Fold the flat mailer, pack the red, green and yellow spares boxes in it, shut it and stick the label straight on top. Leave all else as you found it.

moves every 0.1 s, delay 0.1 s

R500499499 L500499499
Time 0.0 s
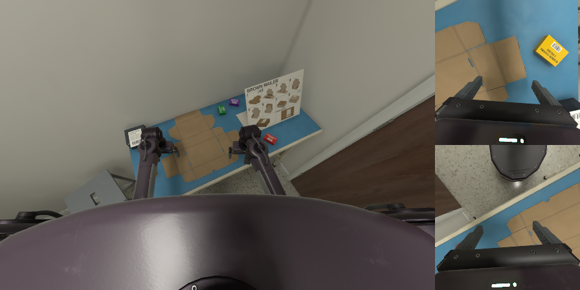C561 R533672326500600500400500498110e558621238 L432683332500600500400500498110e444621242

R500502499 L500502499
R501509499e499509502 L501508499e500509502
R501515499e499517501 L501514499e500517502
R500515499e500518501 L501515499e500518502
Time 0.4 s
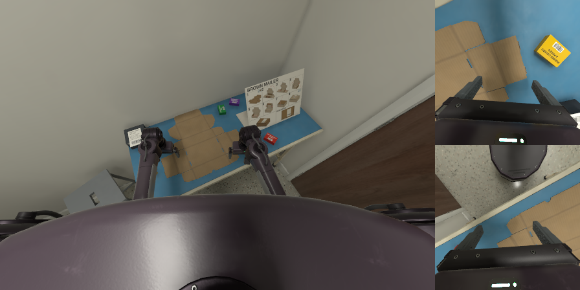C561 R533672326500600500400500498110e558621238 L432684332500600500400500498110e444621242

R500509499e500511502 L500509500e500511502
hold
hold
hold
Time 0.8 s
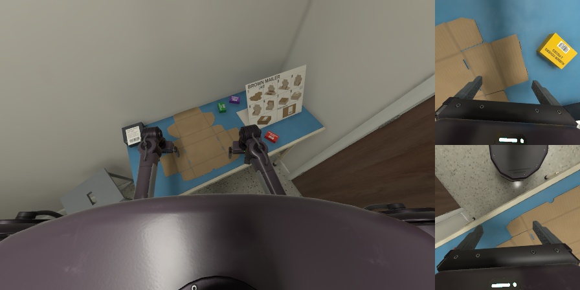C561 R533671326500600500400500498110e558621238 L432683332500600500400500498110e444621242

hold
hold
L501499500
L502497503501502501500
L506493510503505501500
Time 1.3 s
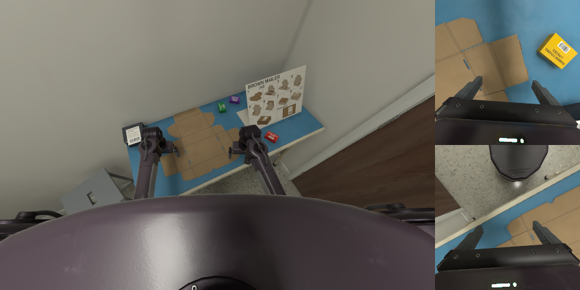C561 R533672326500600500400500498110e558621238 L433683333500600500400500499110e444621243

L510487518505508502500
L516482524507511503500
L521478529509515504500
L526473533511519504500e489497517
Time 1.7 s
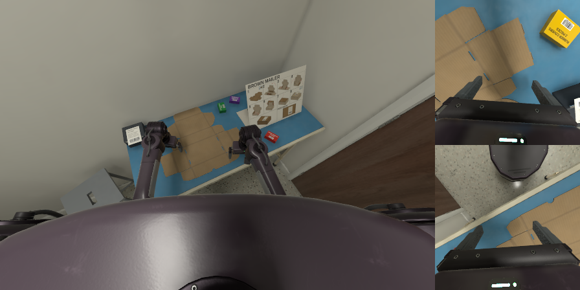C561 R533672326500600500400500498110e558621238 L439676343496599511401495516110e442620247

L533469534512522505500
L538465533512524506500
L545462531513526506500e486492525
L549461527515526506500e480489528
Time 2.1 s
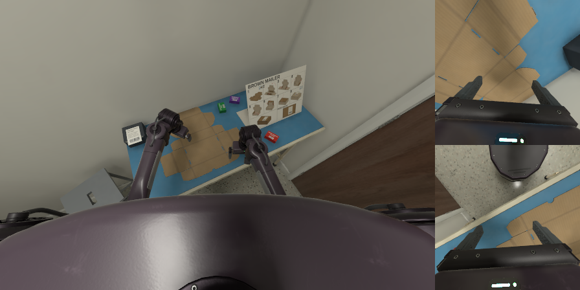C561 R533672325500600500400500498110e558621238 L456661358495595531414480548110e436618255

L547463520515523505500e476487528
L543467511514518503500e474484527
L536475502511513501500e472481526
L529485493508510499500e470478524
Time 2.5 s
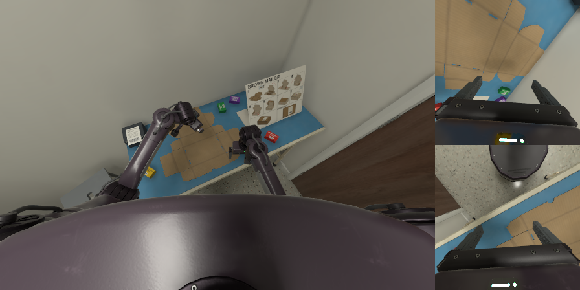C561 R533672325500600500400500498110e558621238 L475647364501586550432463564110e424611267

L519495485504506497500e468475522
L507503480501500495500e467474518
L497508479498494493500e468474514
L489511479496489490500e470474509
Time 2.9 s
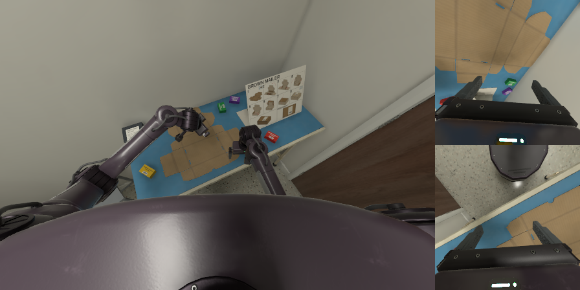C561 R533672325500600500400500498110e558621238 L479648357506584553431465563110e410600274

L484513480495486489500e471474505
L480514479494484489500e474474503
L477514478493483490500e476475501
L475515476493482491500e478477499
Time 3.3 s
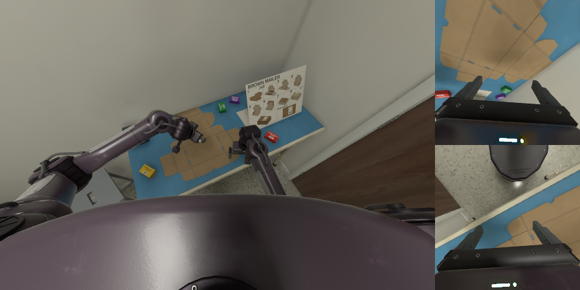C561 R533672325500600500400500498110e558621238 L471654348508588548413483547110e398589275

L475515476492482492500e481478498
L475513476492483493500e483480497
L475512477492484494500e485482496
L477511477492485495500e486484495
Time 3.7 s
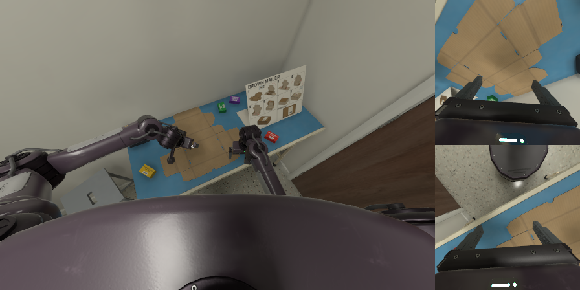C561 R533672325500600500400500498110e558621238 L459660338507592539403497524110e389579273

L481508480493486495500e490486496
L484506483495488496500e492489496
L487505486496490498500e494492497
L491503489497493499500e497494499
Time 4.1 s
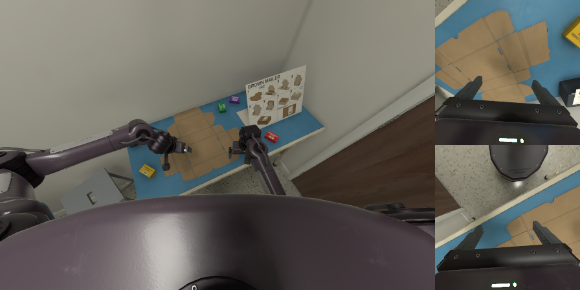C561 R533671325500600500400500498110e558621238 L451664330505594533400504505110e385574271

L495501493498496499500
hold
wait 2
L501500499
hold
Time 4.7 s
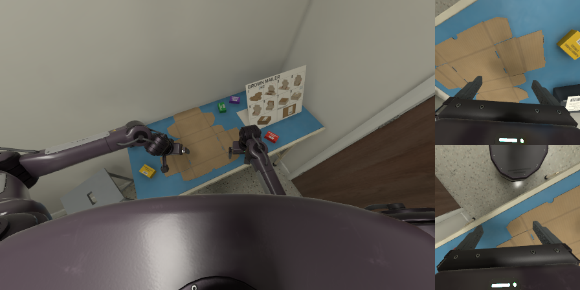C561 R533672325500600500400500498110e558621238 L450664329505595531400505501110e384573270

R502499500501500500500
R504499502502500500500
R508498505504501499500
R512496507507501499500
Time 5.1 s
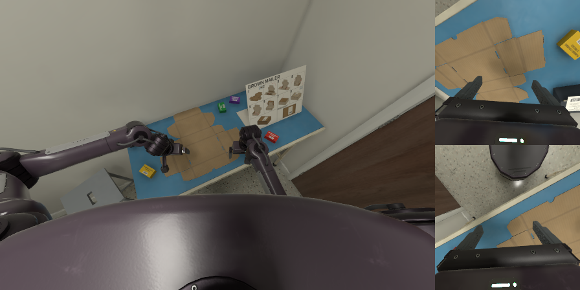C561 R534671326500600502400500498110e559621238 L450664329505595531400505501110e385573270

R514495508509501500500e505500493
R515493508511501500500e505500492
R514492506511500501500e508499493
R513491504510500502500e509499492
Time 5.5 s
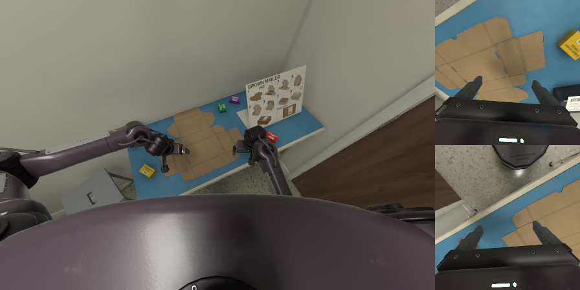C561 R540669330501599516400501500110e563621234 L450664329505595531400505501110e384573270

R511491501509499503500e508499492
R509492497507499503500e507499493
R507493496505499503500e506498495
R505495495504499503500e505499497
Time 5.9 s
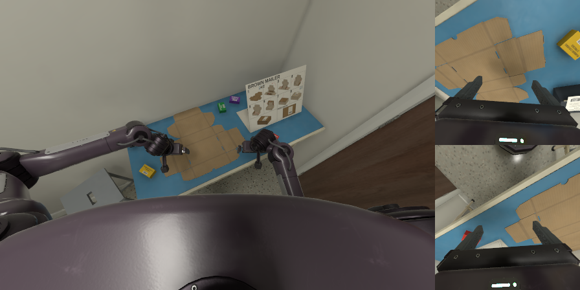C561 R544665331497596528400498499110e567620230 L450664329505595531400505501110e384573270

R504496496502499502500e503500499
R502498497e500500501
hold
hold
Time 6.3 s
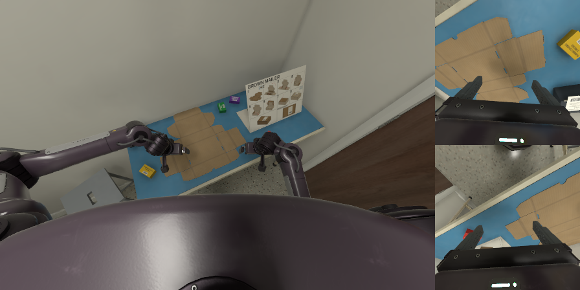C561 R545664329495595531400495498110e568620230 L450664329505595531400505501110e384573270

hold
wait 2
R501499498
R502499498
hold
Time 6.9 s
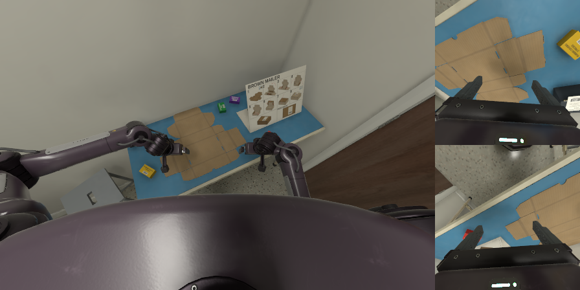C561 R545664329495595530400495498110e567620229 L450664329505595531400505501110e384573270

hold
hold
B501498504
B506492515
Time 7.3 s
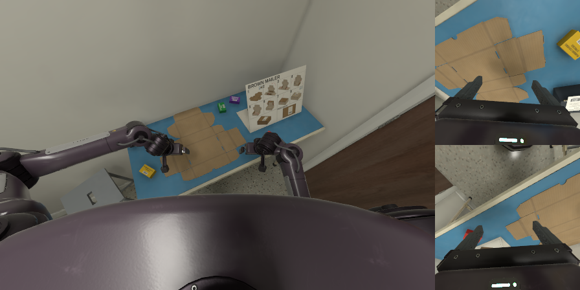C561 R545664329495595530400495498110e567620229 L450664329505595531400505501110e385573271

B512483530
B518475545
B523468557
B527464565
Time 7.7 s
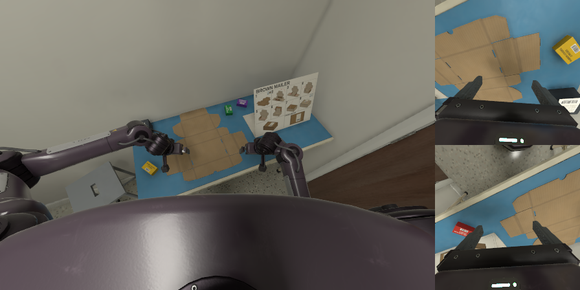C561 R546664330495595530400495498110e568620230 L451664330505595531400505501110e386574272

B529462568
B529463568
B527465565
B523470557
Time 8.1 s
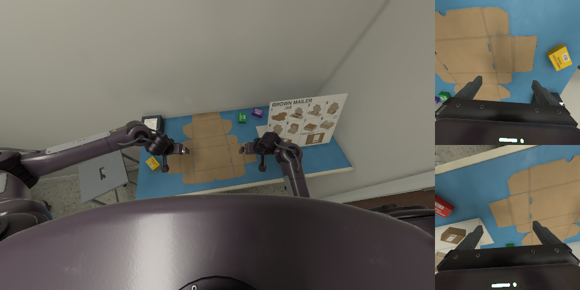C561 R545664329495595530400495498110e566620229 L450664329505595531400505501110e384573270

L499499498 B518476545
B512483530
B506492515
hold
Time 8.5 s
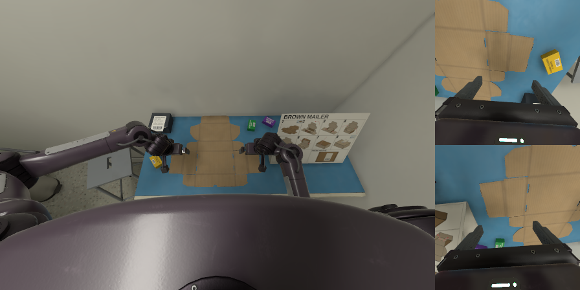C561 R545664329495595530400495498110e566620228 L449664328505595531400505501110e383573269

hold
hold
hold
hold
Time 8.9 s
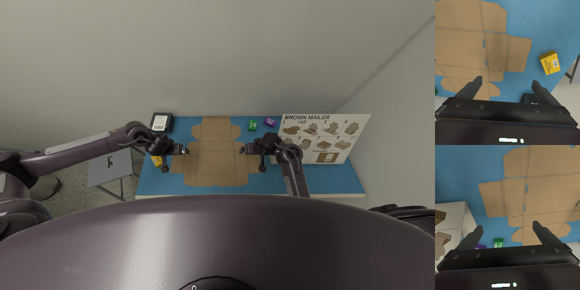C561 R545664329495595531400496498110e568620230 L450664329505595531400505501110e385573271

hold
hold
hold
hold
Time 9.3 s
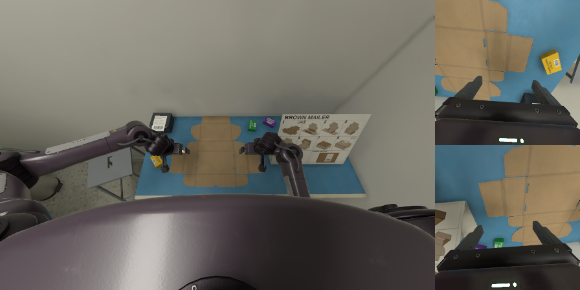C561 R545664329495595530400495498110e567620229 L450664329505595531400505501110e384573270

R502511511499500500472 L500511511499500500472
R504523524499500500460 L500523524499500500460
R506527530499500500460 L501527530498500500460
R507527529499500500460 L500526530498501500460
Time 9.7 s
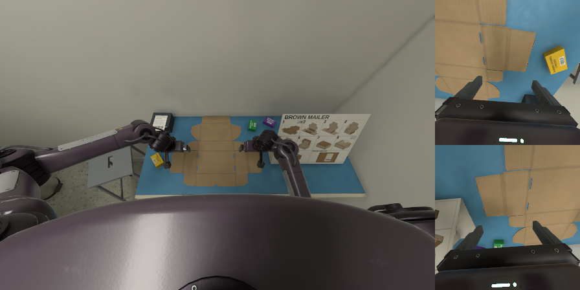C561 R547672338495596529400496498110e572620238 L450673338505596529400505501096e390578275

R506526528499500501500 L500525528499501500460
R505525526499500501460 L499525526499500500460
R505525526499501500460 L499525526499500500460
R505524525499501500460 L499524525499500500460
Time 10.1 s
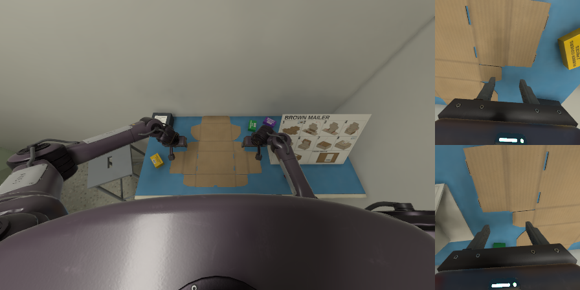C561 R549684350495596526400495499070e574618251 L449684350505596526400505502038e399583282

R504514516500500500460 L500514516499500500462e519504514
R501504505500500500460 L500503505
R501499498501500500460
R500498497501500500466
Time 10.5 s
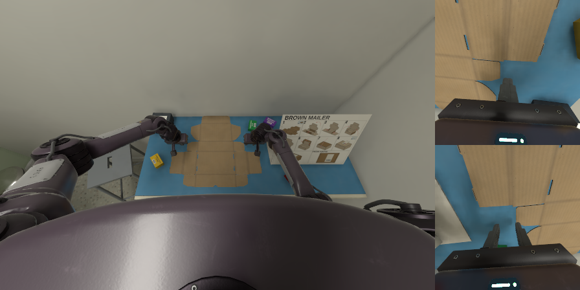C561 R549688354495596526400495499020e574617255 L449688354506597525400505502000e403584284

hold
hold
hold
hold
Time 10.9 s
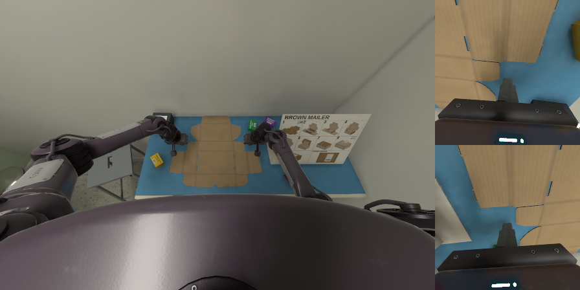C561 R550688354495596526400495499000e574617256 L449688354505597525400505502000e403584285

hold
L500499498
hold
R500499499 L500499498
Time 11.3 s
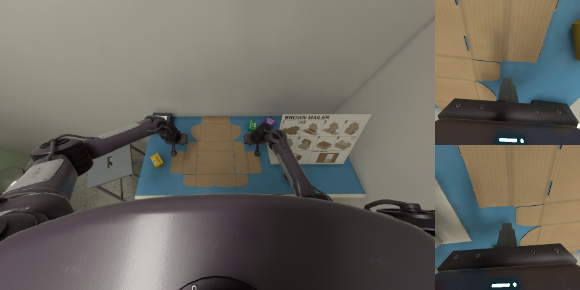C561 R550688354495596526400495499000e574617256 L449688354505597526400505502000e403584285

R499499499 L500499498
hold
hold
hold
R497514499 L504513499
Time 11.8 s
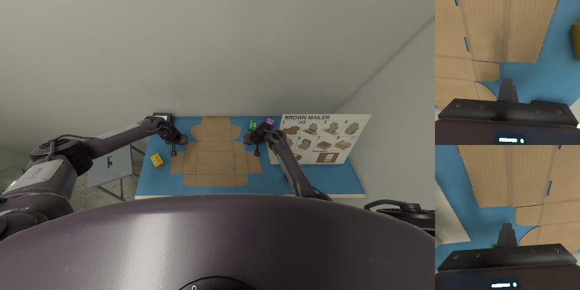C561 R549688354495596526400495499000e574617256 L449688354506597526400505502000e403584285

R494526499 L507526500501500500500
R495521499 L507521500
R495509499500500500500 L506509500
R494502498 L506502499
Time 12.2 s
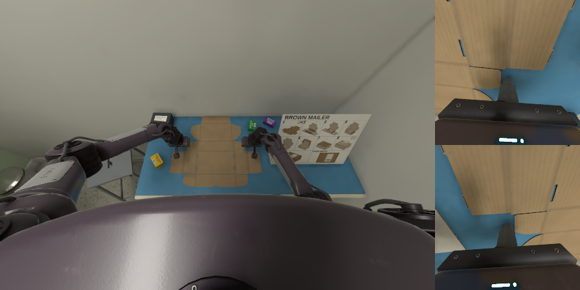C561 R547696354495596526400495499000e574616258 L451696354505596526400505502000e408588285

R492500498 L507500498
R493497499 L506496498500500500500
R496492499 L504491499
R495485499 L506485500
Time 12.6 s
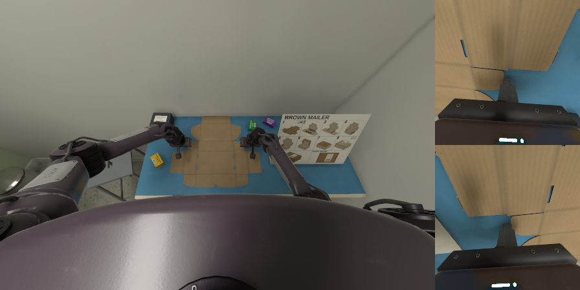C561 R546696354496597526400496499000e573616258 L453696354504596526400504501000e408588286

R493481498 L508481499
R490479499 L512479499
R486480499 L515479499
R483482499 L518481499e503494507
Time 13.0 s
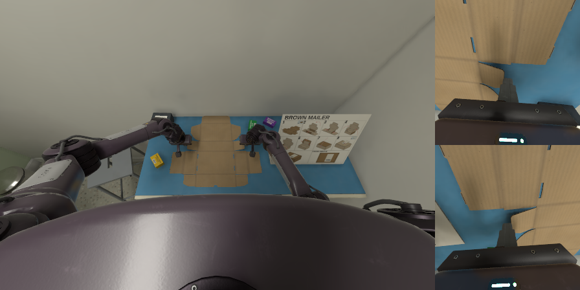C561 R543688354496597526400496499000e572617257 L455688354504596526400504501000e407586286

R480486499 L521485499
R473494499500499502500 L529493499500501498500
R466502499500499503500 L535502499500501497500
R467510500500499504500 L535510500500501496500
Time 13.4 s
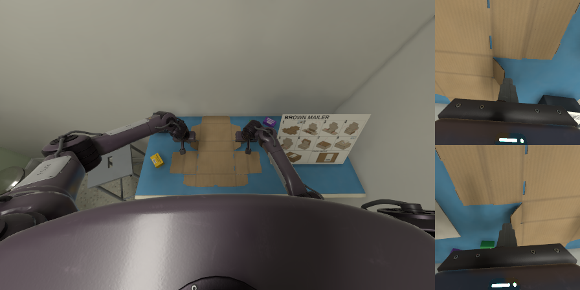C561 R533683355494596526400494498000e567618259 L465683355506596526400506502000e411586290

R473510501500499504500 L528510501500501496500
R478513498500499505500 L522513499500501495500
R484516497500499505500 L516516498501501495500
R490516498501499505500 L510517498501501495500
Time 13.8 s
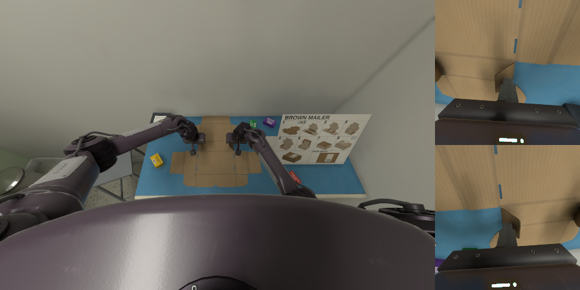C561 R522689354488596525401488497000e563617260 L476689354512596526401512503000e417590289

R494515499501499504500 L506515498500501496500
R497509499500499502500 L503509499500501498500
R502500500 L499500499
R515484500500501497500 L486484499500499503500e490490503
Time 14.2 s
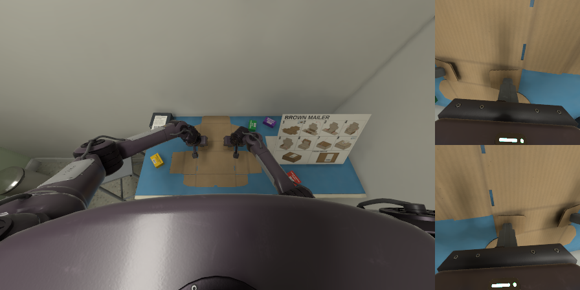C561 R520694354483595525401484496000e563617261 L479694354517595526401516505000e419592289

R528471498500502493500 L472470498500498507500e480483503
R532469493500502492500 L468468494500498508500e476483499
R531475486500502494500 L469475487500498507500
R530486476500501496500e515503479 L470486477
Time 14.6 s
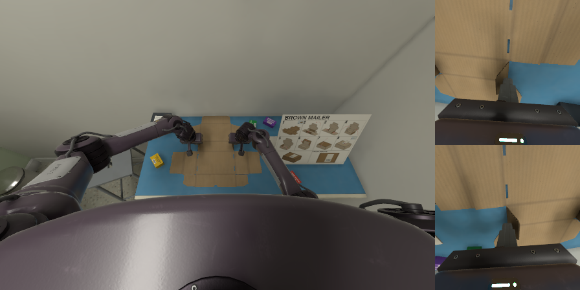C561 R531683352492596526400492498000e568618254 L467683352508596526400508502000e408585287

R529497467 L472496467
R527503461 L474503460500500501500
R523505458 L478505458
R517507457 L483507457e478494478
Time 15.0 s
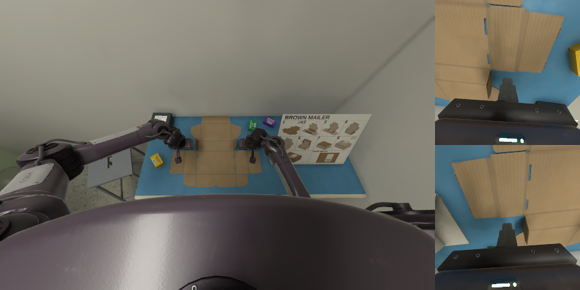C561 R543682338495596526400495499000e575619238 L455682338505596527400505501000e394583277

R513508456 L488508455
R509509455 L492508455
R505509457 L495509456
R502506472 L498506472
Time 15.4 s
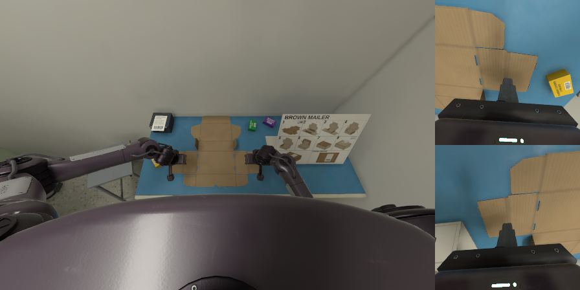C561 R548685319495596526400495499000e584614222 L450685319505596527400505501000e386581267

R501502490 L500501491
hold
hold
hold
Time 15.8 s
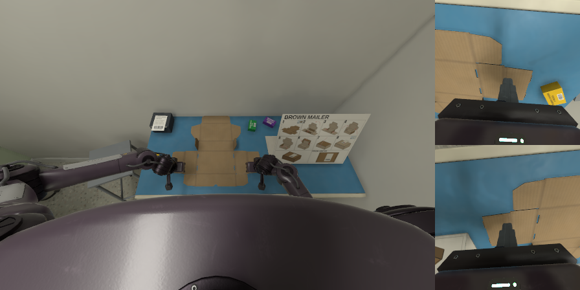C561 R548686315495596526400495499000e585614221 L450686315505596527400505501000e386581266

hold
R503503478 L498504478
R504509462 L497510461e492497487
R499519470 L502518470
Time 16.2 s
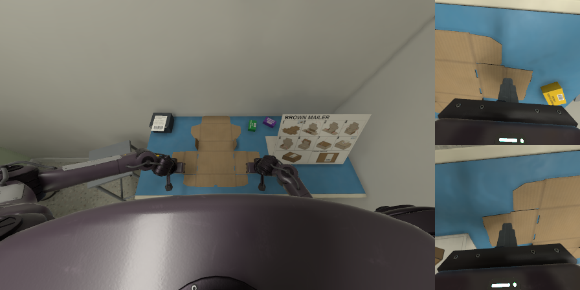C561 R549688308495597525400495499000e590610215 L449688309505596526400505501000e384580262

R494525489 L507524489
R494520501 L507520500
R495510502 L506510502
R494503499 L506503500
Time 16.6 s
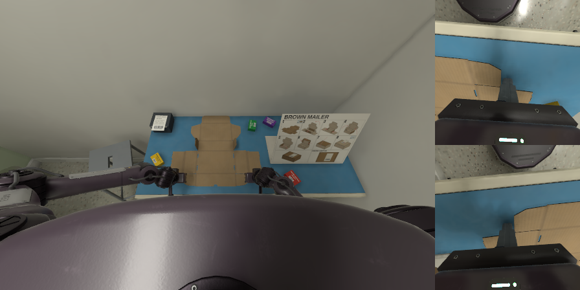C561 R547696305495597526400495499000e591610218 L451696305505596526400505501000e387585264

R493500498 L507500498
R494496498 L506496498
R497492499 L504491499
R495486499 L506485500
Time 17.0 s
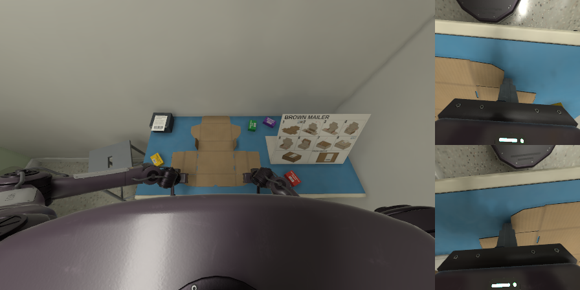C561 R545695305495597526400495499000e591610218 L452695305504596526400504501000e387585264

R493482499e500499499 L508482500
R490480499 L511480499
R487480499 L515479499
R483482499 L518481499
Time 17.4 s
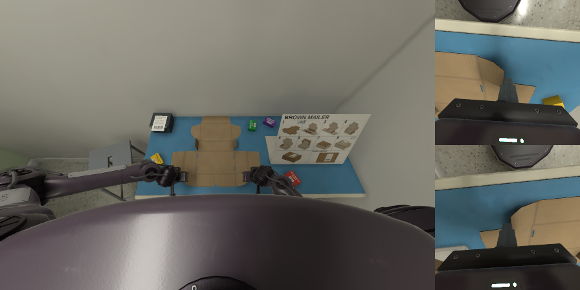C561 R543688305496597526400496499000e590610217 L455688305504596527400504501000e386583265

R480486499 L522485499
R473493499 L529493499500501498500e513509512
R466502499500499503500 L535501499500501497500e517513514
R468510500500499504500 L533508501500501496500e517515511
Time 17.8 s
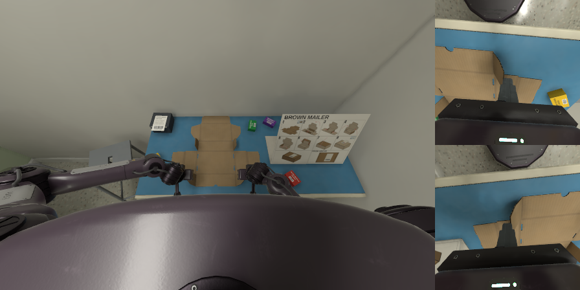C561 R533683305495597526400495499000e588612221 L465683305506596526400505502000e391587270

R473510501500499505500 L527510500500501495500e514512507
R478513499500499505500 L521513499500501495500
R483516498501499505500 L516516498500501496500
R489517498501498505500 L511517498500501496500
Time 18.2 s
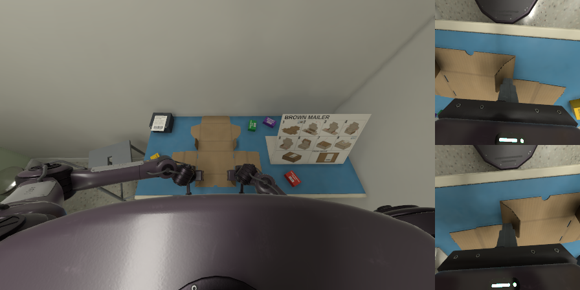C561 R522689305488596525401488497000e585614223 L476688305512596526401512503000e397592271

R494516498500498504500 L507516499501501495500
R498510499 L503509500
R502500499 L498500500500500500500
R512483499500501497500 L488483500500499504500
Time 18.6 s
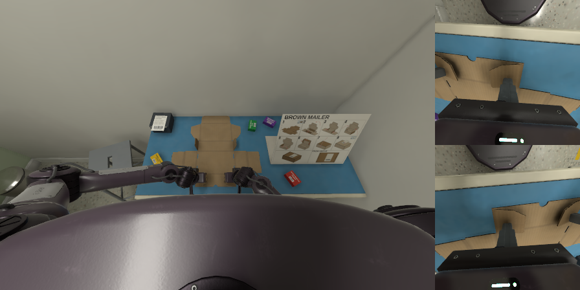C561 R520694305483595525401484495000e583615223 L478694305517595526401517504000e397593270

R521470500500502493513 L478468498500498508500
R522465505500503492500 L478465491499498509500e488487499
R517467511500502492540 L482470483498498508500
R510474523500502493540 L490480474497499507500
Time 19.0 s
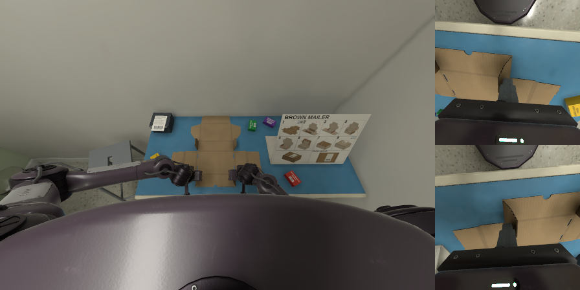C561 R528682306493596526400493499005e586614222 L470682302507596525400506502000e392588269

R502482533500501495540 L497492467496499505500
R497497535500501497540 L504512469495499503500
R495510534500501498540 L509526477495500502500e513514502
R495520533500500499540 L507521487497500501500
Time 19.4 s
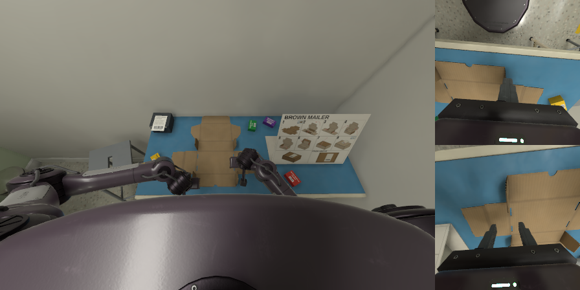C561 R528677320500597526400500500062e578618234 L470682290500598519400500500000e395592268

R495523531500500500540
R498515518
R499504505
R500499498
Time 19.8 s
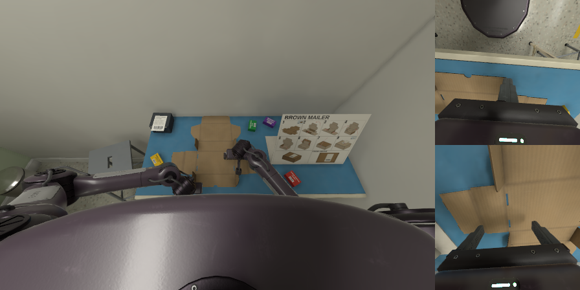C561 R527685330500597525400500500110e575619241 L471686288500598518400500500000e396593267

hold
hold
hold
R501500500 L501500501
